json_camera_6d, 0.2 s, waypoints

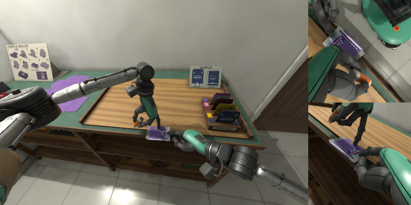R 99 184 460, -39 59 70, -36 -80 48, 0, tips 33 78 95, 30 112 121, 5 40 64, -10 37 58, -22 38 55. L -68 85 476, -58 61 54, -76 -64 -10, 12, tips 16 -32 124, 21 -59 127, 4 -58 126, -24 -137 105, -20 -37 55. Base. Head 18 29. Camera 1205, -7 -74 -67
{"right": {"position": [0.099, 0.184, 0.460], "rotation": [-0.847, 0.065, -0.528, -0.358, -0.803, 0.476], "gripper": 0.000, "thumb": [0.033, 0.078, 0.095], "index": [0.030, 0.112, 0.121], "middle": [0.005, 0.040, 0.064], "ring": [-0.010, 0.037, 0.058], "little": [-0.022, 0.038, 0.055]}, "left": {"position": [-0.068, 0.085, 0.476], "rotation": [-0.285, 0.473, -0.833, -0.765, -0.637, -0.100], "gripper": 0.012, "thumb": [0.016, -0.032, 0.124], "index": [0.021, -0.059, 0.127], "middle": [0.004, -0.058, 0.126], "ring": [-0.024, -0.137, 0.105], "little": [-0.020, -0.037, 0.055]}, "base": [0.000, 0.000, 0.000], "head": [0.315, 0.511]}

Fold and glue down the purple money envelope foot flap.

{"right": {"position": [0.099, 0.187, 0.463], "rotation": [-0.847, 0.064, -0.528, -0.359, -0.802, 0.478], "gripper": 0.000, "thumb": [0.033, 0.079, 0.095], "index": [0.030, 0.111, 0.121], "middle": [0.005, 0.040, 0.065], "ring": [-0.010, 0.037, 0.058], "little": [-0.022, 0.038, 0.055]}, "left": {"position": [-0.069, 0.089, 0.479], "rotation": [-0.280, 0.460, -0.843, -0.745, -0.658, -0.111], "gripper": 0.000, "thumb": [0.017, -0.043, 0.121], "index": [0.021, -0.051, 0.124], "middle": [0.004, -0.053, 0.123], "ring": [-0.026, -0.138, 0.104], "little": [-0.020, -0.037, 0.055]}, "base": [0.000, 0.000, 0.000], "head": [0.315, 0.511]}
